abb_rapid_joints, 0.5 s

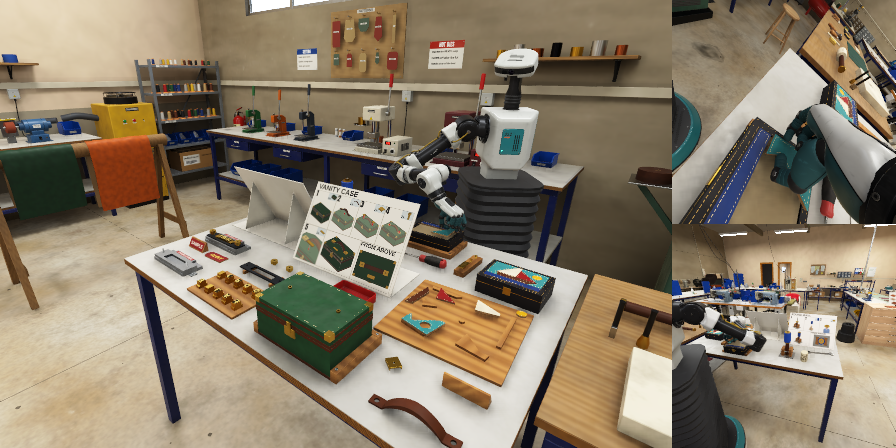R joints -5 54 128 74 -71 -28, 371 -268 890, 1 2 -100, 52 85 2, 11, tips 18 28 107, 18 64 108, 7 45 63, -10 43 56, -22 42 51. Torso joints 347. Base. Camera 1750 -568 1457, -92 -10 -37, -11 99 0
MoveAbsJ [-5.0,53.5,127.7,73.5,-71.4,-28.3], vmax, fine, tool0;
g_MoveTo 11.1;
Set_thumb [17.7,28.2,107.2];
Set_index [18.0,63.6,108.3];
Set_middle [6.6,45.1,62.9];
Set_ring [-10.4,42.7,56.1];
Set_little [-21.9,41.9,51.1];
Set_torso [347.4];
Set_base [0.0,0.0,0.0];

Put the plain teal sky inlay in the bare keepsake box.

MoveAbsJ [-4.9,52.4,127.9,72.3,-72.5,-28.4], vmax, fine, tool0;
g_MoveTo 0.0;
Set_thumb [16.7,34.8,103.5];
Set_index [19.5,55.1,104.1];
Set_middle [6.6,45.2,62.8];
Set_ring [-10.5,42.8,55.8];
Set_little [-21.5,41.9,51.1];
